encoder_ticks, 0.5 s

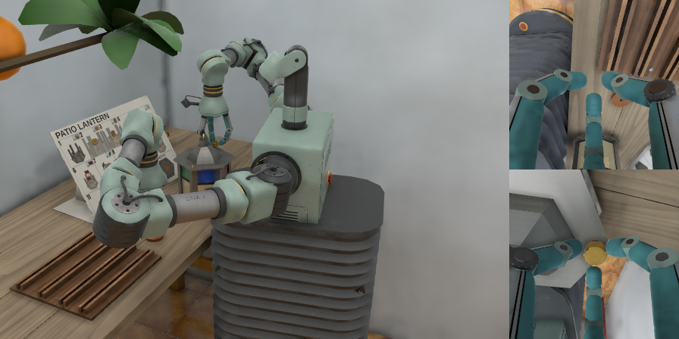R joints 124 51 -92 135 -95 112 -12, 307 -208 193, 0 0 -100, -50 -86 0, 29, tips 0 -22 146, 20 11 146, -20 11 146. L joints 100 54 -72 133 -115 131 61, 337 235 159, 0 0 -100, 90 44 0, 19, tips 0 18 146, 15 -9 146, -14 -9 147. Torso joints 241. Base. Camera -176 1331 854, 20 -88 -43, -97 -23 1
3458,2628,1000,3590,971,3325,1914,29,0,-22,146,20,11,146,-20,11,146,3188,2666,1226,3562,736,3541,2741,19,0,18,146,15,-9,146,-14,-9,147,241,0,0,2048

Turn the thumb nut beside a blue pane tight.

3465,2630,980,3596,973,3306,1315,7,0,-17,145,14,8,145,-13,8,145,3187,2666,1226,3562,736,3541,2741,19,0,18,146,15,-9,146,-14,-8,146,241,0,0,2048
